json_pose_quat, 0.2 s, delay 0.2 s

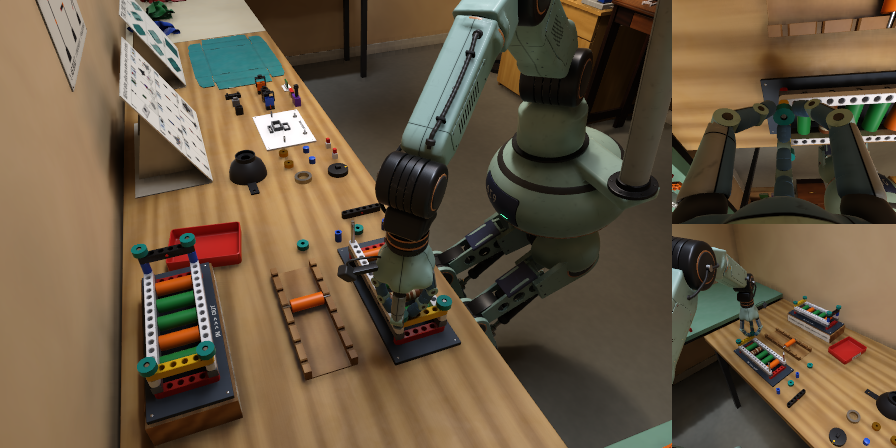R 437 370 79, 0 0 -100, -49 -87 0, 22, tips 0 -19 147, 17 10 147, -17 10 147. Base. Camera 647 838 683, -17 -75 -64, -97 25 -3
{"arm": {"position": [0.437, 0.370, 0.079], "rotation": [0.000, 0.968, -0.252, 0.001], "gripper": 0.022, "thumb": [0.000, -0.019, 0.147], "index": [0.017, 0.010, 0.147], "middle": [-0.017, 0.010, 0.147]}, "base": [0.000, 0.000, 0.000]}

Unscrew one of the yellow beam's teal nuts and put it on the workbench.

{"arm": {"rotation": [0.000, 1.000, 0.000, 0.001], "gripper": 0.005, "thumb": [0.000, -0.004, 0.140], "index": [-0.001, -0.001, 0.136], "middle": [0.001, -0.001, 0.136]}}
